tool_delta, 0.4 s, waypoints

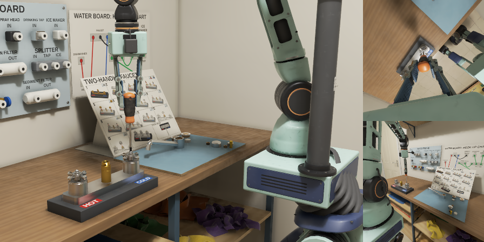R -142 212 1246, 1 100 0, 95 -1 32, 31. Base. Camera 467, 0 21 98, 100 -1 0

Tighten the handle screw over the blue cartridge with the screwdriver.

R500502504501500584469 B500500500
